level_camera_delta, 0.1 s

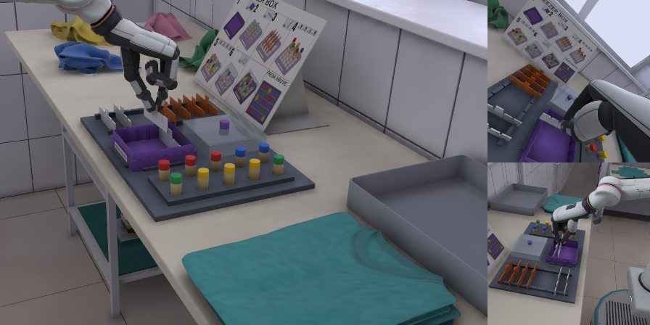R -160 482 1268, 11 99 -2, 91 -9 41, 0, tips 21 57 176, 23 75 178, 9 63 90, -14 59 80, -31 59 73. Base. Camera 1460, 2 43 90, 100 -5 0

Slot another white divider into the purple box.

R509509480498500499500t501511496i502490496m500501500r499501499l501500500 B500500500
